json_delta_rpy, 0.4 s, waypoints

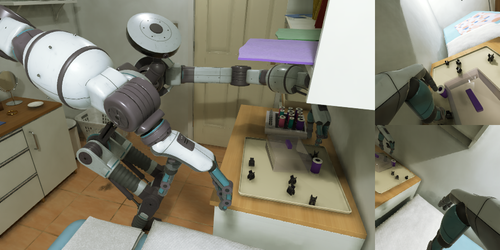R 472 -684 290, 0 0 -100, 100 0 0, 119, tips 21 -14 152, 30 130 154, 6 130 155. L 900 -67 137, -1 -1 -100, -24 97 0, 31, tips 21 -22 153, 21 -94 155, 9 -54 93. Base. Camera 551 -1133 701, -18 87 -45, 98 20 0

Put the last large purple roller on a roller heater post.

{"right": {"position": {"x": 0.0, "y": -0.1, "z": -0.1}, "rotation": {"roll": 0.1, "pitch": -0.1, "yaw": 0.0}}, "left": {"position": {"x": 18.5, "y": -64.2, "z": -21.2}, "rotation": {"roll": 0.1, "pitch": -0.4, "yaw": -6.7}, "thumb": {"thumb_x": 0.1, "thumb_y": 0.1, "thumb_z": 0.0}, "index": {"index_x": 0.0, "index_y": 0.1, "index_z": 0.0}, "middle": {"middle_x": 0.0, "middle_y": -0.2, "middle_z": -0.6}}, "base": {"forward": -0.1, "left": 0.2, "turn_left": 0.0}}
